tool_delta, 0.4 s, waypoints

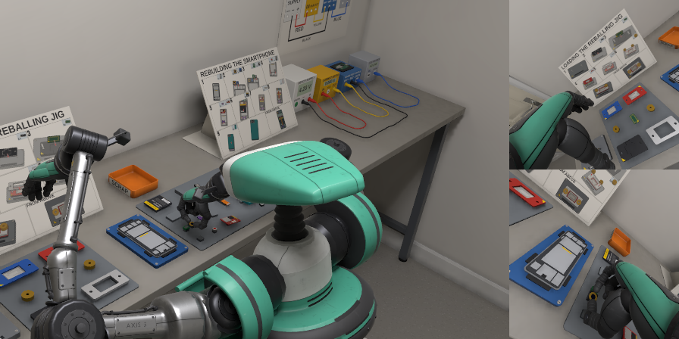R -42 1010 1406, 0 100 -3, -76 2 64, 5, tips 18 31 107, 18 60 108, 6 44 66, -10 40 59, -22 40 53. L -304 773 1101, 0 100 0, 76 0 -65, 96, tips 15 12 123, 21 -106 124, 4 -106 125, -13 -107 122, -28 -104 102. Base. Camera 1055, 6 50 86, 99 -12 0

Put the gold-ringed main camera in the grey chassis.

R560570498506509501495t500503498i501496498m500501498r500502498l500501499 L500499500500500500500 B500500500
